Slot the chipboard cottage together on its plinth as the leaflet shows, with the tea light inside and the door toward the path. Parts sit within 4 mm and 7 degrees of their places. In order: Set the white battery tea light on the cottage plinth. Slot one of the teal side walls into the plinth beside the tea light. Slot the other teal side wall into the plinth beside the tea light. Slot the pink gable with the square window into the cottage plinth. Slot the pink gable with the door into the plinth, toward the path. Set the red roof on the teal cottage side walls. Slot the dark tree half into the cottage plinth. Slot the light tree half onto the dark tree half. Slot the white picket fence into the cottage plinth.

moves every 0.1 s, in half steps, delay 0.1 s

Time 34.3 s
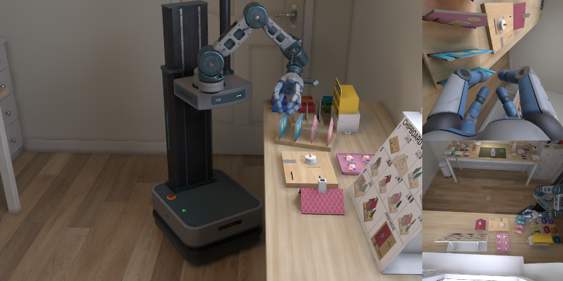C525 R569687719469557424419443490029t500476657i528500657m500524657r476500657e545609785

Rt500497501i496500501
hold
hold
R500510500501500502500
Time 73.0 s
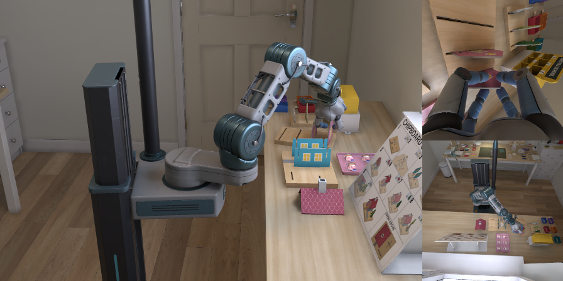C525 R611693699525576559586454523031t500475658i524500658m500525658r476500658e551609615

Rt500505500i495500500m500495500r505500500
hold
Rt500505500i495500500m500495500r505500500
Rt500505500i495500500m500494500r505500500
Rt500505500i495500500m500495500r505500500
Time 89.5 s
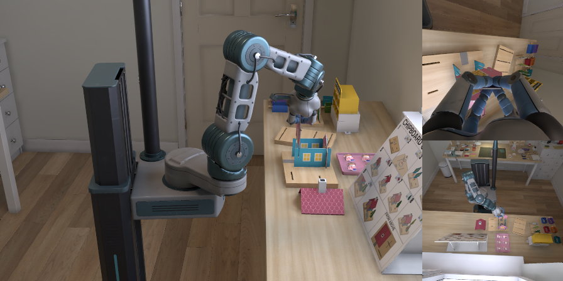C525 R572671655505577564575455549003t500489656i511500656m500511656r489500656e519590576

R502506499502500499500
R502506499
R500508500
R500510500
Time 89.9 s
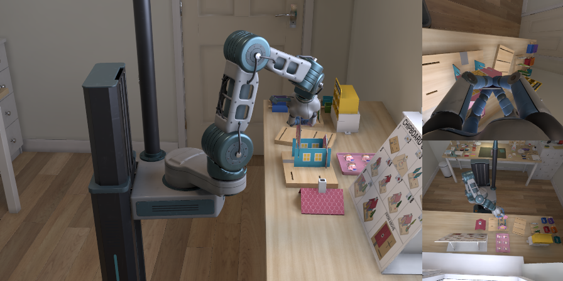C525 R572672655505576564574454548003t500489656i511500656m500511656r489500656e519591576

R500512500
R500512500
R500512500
R500510500
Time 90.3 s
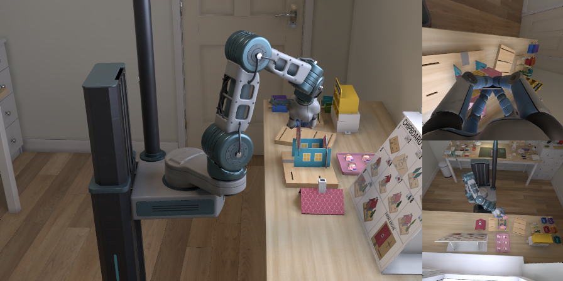C525 R572674655505576564574454548003t500489656i511500656m500511656r489500656e520591576

R500510500
R500510500
R500512500
R500512500e505506496
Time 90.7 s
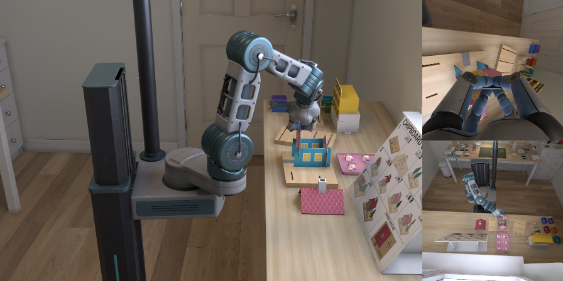C525 R572677655505576564574454548003t500489656i511500656m500511656r489500656e521591577

R500510500
R499510498
R500512500
R500512500
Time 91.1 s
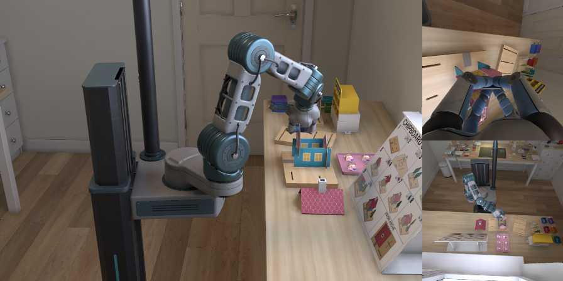C525 R572679655506576564574454548003t500489656i511500656m500511656r489500656e522592577

R499510498
R500510500
R500512500
R500512500
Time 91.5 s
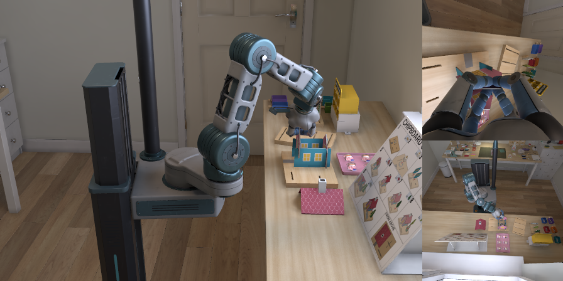C525 R572682655506576564574454548003t500489656i511500656m500511656r489500656e523593577

R500510500
R500510500t500519489m499468476
R500512500
R500512500
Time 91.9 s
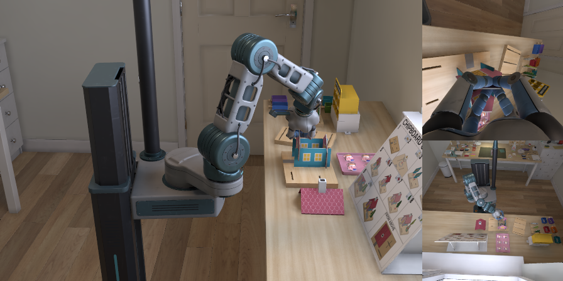C525 R572684655506576564574454548003t500489656i511500656m500511656r489500656e524593578

R500512500
R500510500
R500510500
R500512500
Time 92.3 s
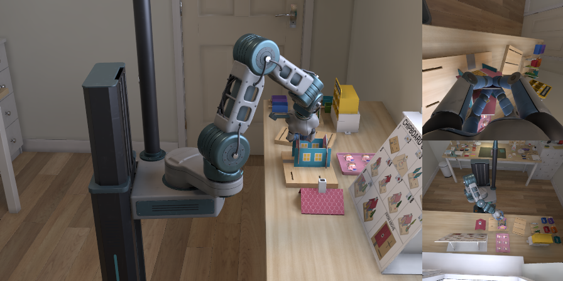C525 R572687655505576564574454548003t500489656i511500656m500511656r489500656e526594579

R500512500
R500510500
R500510500
R500512500
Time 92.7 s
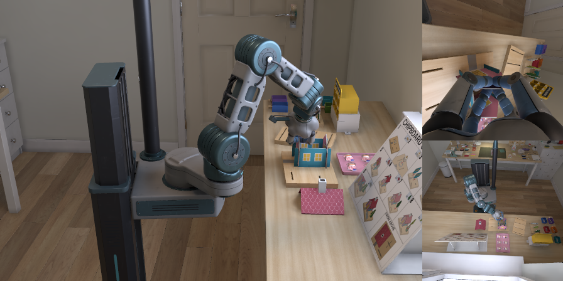C525 R572689655505576564574454548003t500489656i511500656m500511656r489500656e527594579

R500512500
R500510500
hold
hold
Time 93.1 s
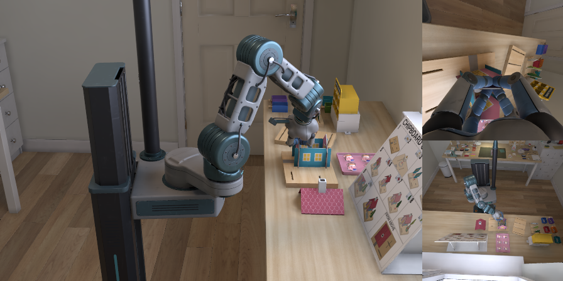C525 R572691655506576565574454548003t500489656i511500656m500511656r489500656e528595580

R500500500
hold
hold
hold
hold
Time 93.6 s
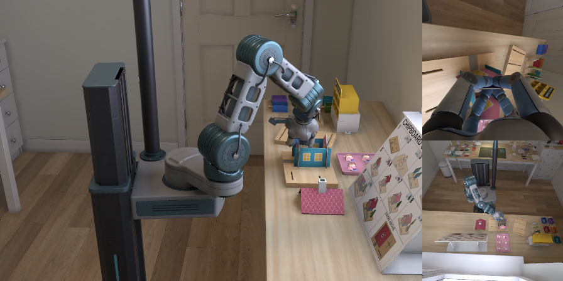C525 R572691655505576564574454548003t500489656i511500656m500511656r489500656e528595580

hold
Rt500510495i483500490m499482490r517500490
Rt500499500i499500500m500499500r501500500
Rt500498500i502500500m500502500r498500500
Rt500496500i504500500m500504500r496500500
Rt500490500i511500499m500511499r490500499
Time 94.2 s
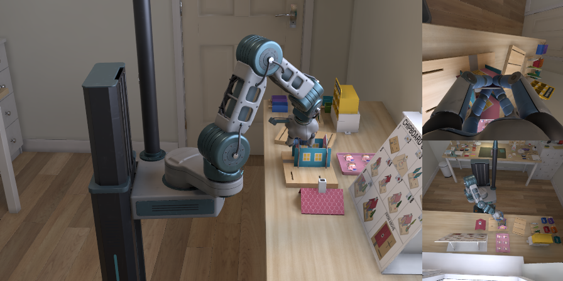C525 R572691655506576564574454548008t500487656i513500657m500513657r487500657e528595580

Rt500488501i513500500m500513500r488500500
Ri510500500m500510500
Rt500497501i504500501m500504501r496500501
hold
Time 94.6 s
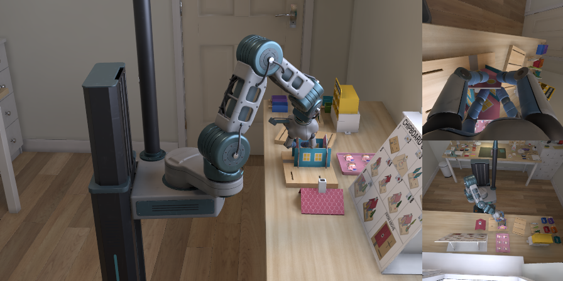C525 R572691655505576564574454548031t500475657i525500657m500525657r476500657e528595580

Rm500499500
R500498500m500499500
R500494500
R500484500
R500474500
R500462500
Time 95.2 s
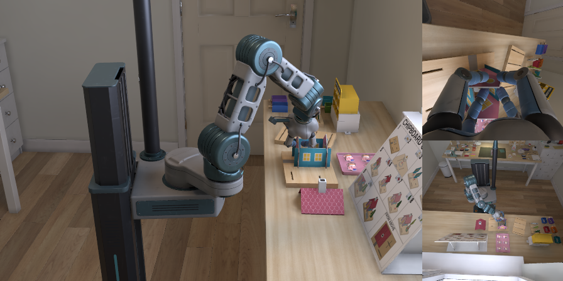C525 R572689655506576565574454548030t500476658i525500658m500525658r475500657e527594579

R500452500
R500452500
R500462500
R500478500
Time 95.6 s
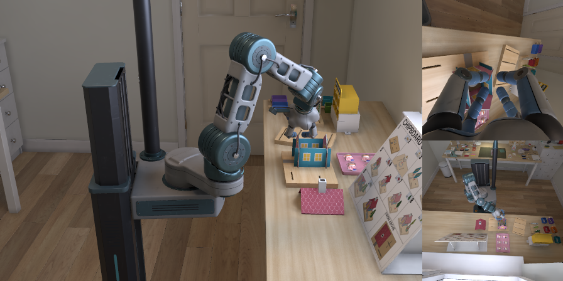C525 R572680655506576564574454548030t500476658i525500658m500525658r475500657e523592577

hold
hold
hold
Rt500496500i506500499m500504500r506500500
Ri514500504r513500494
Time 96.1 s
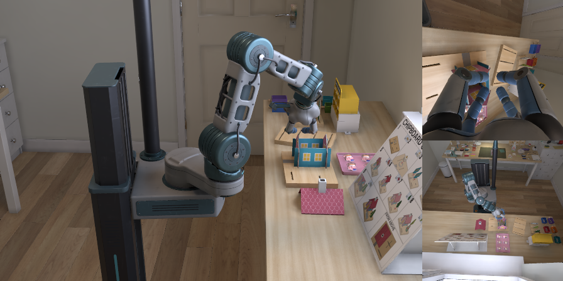C525 R572677655506576564574454548030t500476658i525500658m500525658r475500657e521592576

Ri514500504r513500494
Ri514500503r513500494
Ri515500502r512500493
Ri515500502r512500493
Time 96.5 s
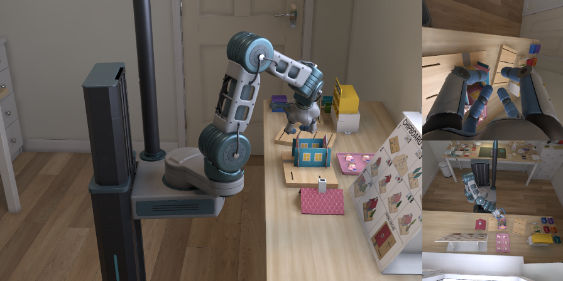C525 R572677655505576564574454548038t500472658i539500661m500528658r489500652e521592576

Ri515500501r512500492
Ri515500500r511500491
Ri515500500r511500491
Ri515500499r510500491
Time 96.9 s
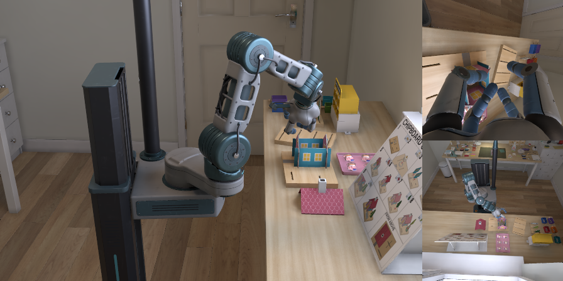C525 R572677655505576564574454548038t500472658i556500662m500528658r503500643e521592576

Ri515500498r510500490
Ri515500498r509500490
Ri515500497r509500490
R500500494501502502500i515500496r508500489
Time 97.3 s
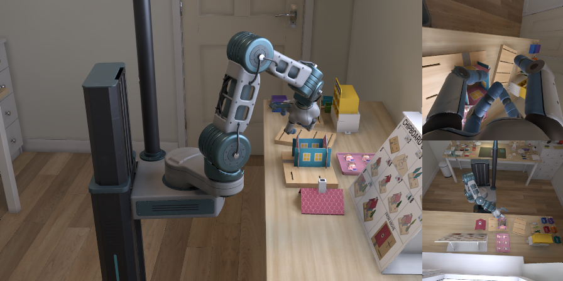C525 R572677655505576564574454548038t500472658i574500661m500528658r515500632e521592576

R501502483503504503500i515500495r507500490
R506504466504508507500i514500495r504500492
R507508449506514510500i514500494r502500493
R508510433509518516500i514500494r501500495
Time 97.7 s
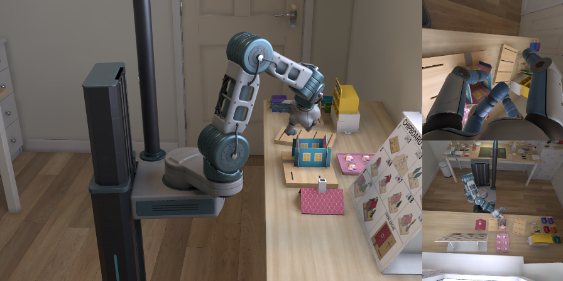C525 R572678651506575566577455545038t500472658i592500656m500528658r523500620e521592575

R510512416511522519500i514500493r501500495
R512514406514524522500i513500492r501500495
R511516404514524522500i513500492r501500495
R511516404512524524500i512500492r500500495
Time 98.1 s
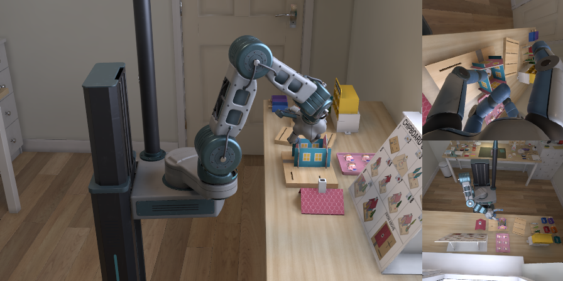C525 R575680635507571570588463529038t500472658i608500649m500528658r524500614e521593567

R511516404514524525500r500500495
R512516403514522525500i508500494r500500495
R514518405514522525500i506500495r500500495
R510522410512520524500i506500495r500500495
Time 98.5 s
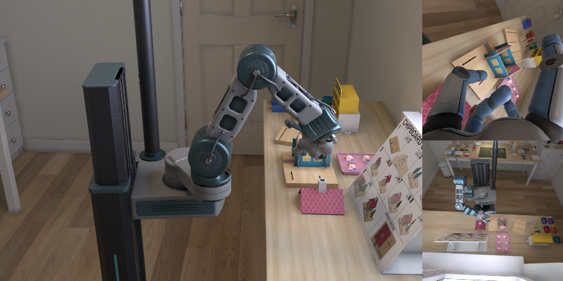C525 R577683614507565576597478509038t500472658i620500641m500529658r525500608e525596556

R511524417511518522500r500500495
R510522431511514519500r500500495
R507522447507512515500r499500495
R503520463503508510500r499500496
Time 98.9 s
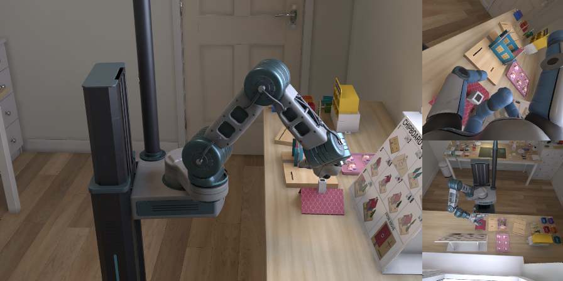C525 R579687597508559580600494495038t500472658i625500636m500529658r524500603e530603544

R502518477502504506500
R502514490501502504500
R502508496
R500504500
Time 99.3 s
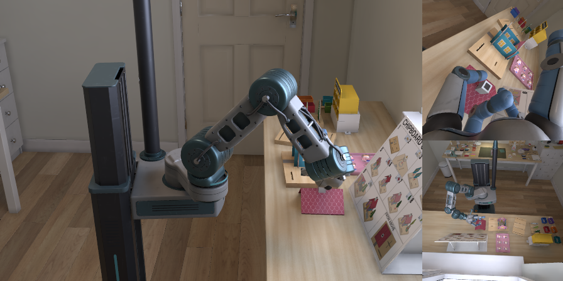C525 R580691591508557582600500491038t500472658i626500636m500529658r524500599e533606540

R500502500
R500502500
hold
hold
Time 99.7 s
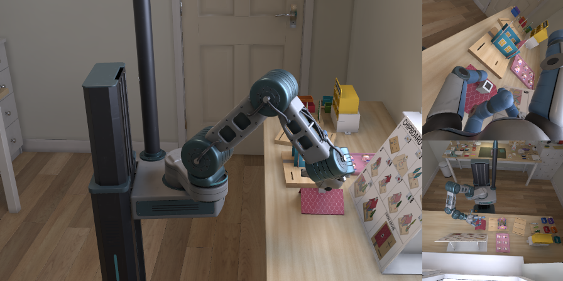C525 R580692591508558581600500491038t500472658i626500636m500529658r524500598e533607540

hold
R500504500500502500500
R499512498e496514493
R500520497e502518490
R499524498502500499500e512514492
R500524500e513512494
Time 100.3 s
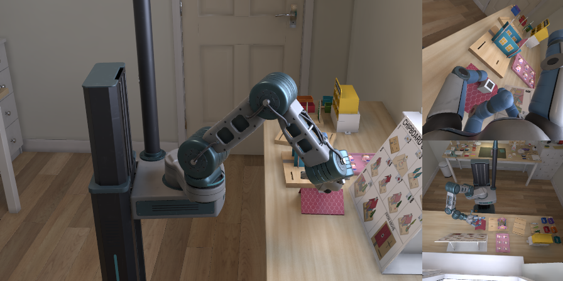C525 R580694590508558581599500490038t500472658i626500636m500529658r524500598e533609539

R500518500
R500510500
hold
hold
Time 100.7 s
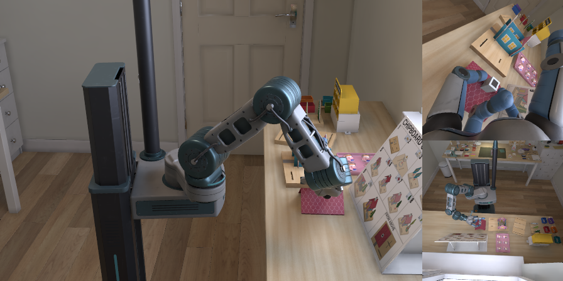C525 R580698590509557582599500490038t500472658i626500636m500529658r524500598e535611538

R499500498
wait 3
Rt500508500m500496501
hold
Rm500496501
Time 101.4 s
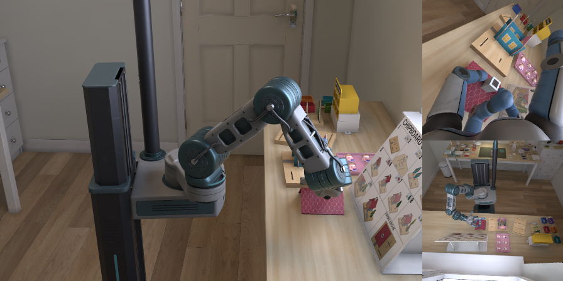C525 R580699590509557582599500490036t500473658i626500636m500528658r524500598e535611538

Rm500496501
Rm500495500
Rm500494500
Rm500493499
